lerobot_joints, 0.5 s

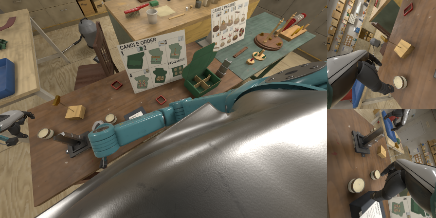R joints 34 -1 -77 104 -8 -99 40, 340 72 144, 17 -29 -94, 86 50 0, 41, tips 15 9 125, 15 86 126, 6 44 74. L joints 38 52 -40 89 45 -53 -5, 554 375 170, 15 27 -95, -90 44 -2, 49, tips 15 -3 125, 15 -90 125, 6 -44 74. Torso joints 462. Base. Camera 79 -36 649, 38 -26 -89, -56 -83 0
{"right_j1.pos": 34.0, "right_j2.pos": -1.3, "right_j3.pos": -77.1, "right_j4.pos": 104.4, "right_j5.pos": -8.2, "right_j6.pos": -99.3, "right_j7.pos": 39.8, "right_grip.pos": 43, "right_thumb_x.pos": 15.2, "right_thumb_y.pos": 8.6, "right_thumb_z.pos": 124.9, "right_index_x.pos": 15.1, "right_index_y.pos": 85.8, "right_index_z.pos": 126.1, "right_middle_x.pos": 5.9, "right_middle_y.pos": 43.8, "right_middle_z.pos": 73.7, "left_j1.pos": 38.3, "left_j2.pos": 51.5, "left_j3.pos": -39.8, "left_j4.pos": 88.7, "left_j5.pos": 44.9, "left_j6.pos": -53.1, "left_j7.pos": -4.8, "left_grip.pos": 51, "left_thumb_x.pos": 15.4, "left_thumb_y.pos": -3.2, "left_thumb_z.pos": 124.5, "left_index_x.pos": 15.3, "left_index_y.pos": -90.4, "left_index_z.pos": 125.4, "left_middle_x.pos": 6.1, "left_middle_y.pos": -43.8, "left_middle_z.pos": 73.8, "t1.pos": 461.8, "forward.pos": 0.0, "left.pos": 0.0, "turn_left.pos": 0.0}

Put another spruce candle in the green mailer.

{"right_j1.pos": 34.0, "right_j2.pos": -1.2, "right_j3.pos": -77.1, "right_j4.pos": 104.4, "right_j5.pos": -8.2, "right_j6.pos": -99.3, "right_j7.pos": 39.8, "right_grip.pos": 50, "right_thumb_x.pos": 14.8, "right_thumb_y.pos": 3.7, "right_thumb_z.pos": 124.8, "right_index_x.pos": 14.6, "right_index_y.pos": 90.1, "right_index_z.pos": 125.9, "right_middle_x.pos": 5.9, "right_middle_y.pos": 43.9, "right_middle_z.pos": 74.6, "left_j1.pos": 43.3, "left_j2.pos": 47.6, "left_j3.pos": -41.6, "left_j4.pos": 70.6, "left_j5.pos": 54.8, "left_j6.pos": -45.9, "left_j7.pos": -23.9, "left_grip.pos": 51, "left_thumb_x.pos": 15.3, "left_thumb_y.pos": -2.7, "left_thumb_z.pos": 124.4, "left_index_x.pos": 15.3, "left_index_y.pos": -90.6, "left_index_z.pos": 125.4, "left_middle_x.pos": 5.6, "left_middle_y.pos": -43.8, "left_middle_z.pos": 74.0, "t1.pos": 461.8, "forward.pos": 0.0, "left.pos": -0.1, "turn_left.pos": 0.0}
